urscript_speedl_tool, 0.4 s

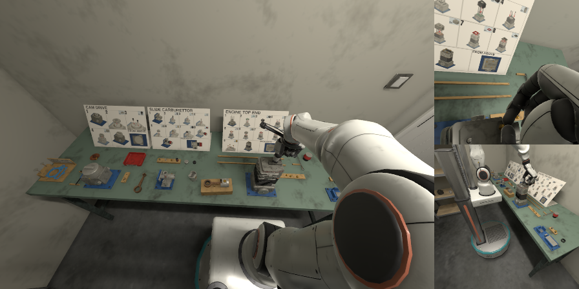R 293 601 419, -14 97 -17, 62 22 75, 0, tips 21 56 154, 27 74 154, 9 62 91, -14 59 80, -30 59 73. Base. Head 3 49. Camera 1634, 0 76 65, 100 0 0

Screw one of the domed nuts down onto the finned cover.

speedl(in_tool([0.001, -0.004, 0.001, -0.07, 0.26, 1.23]), a=5)
rq_move(255)
set_thumb([0.000, 0.000, 0.000])
set_index([0.000, 0.000, 0.000])
set_middle([0.000, 0.003, -0.002])
set_ring([0.000, 0.000, 0.000])
set_little([0.000, 0.000, 0.000])
set_base([0.000, 0.000, 0.000])
set_head([0.00, 0.00])
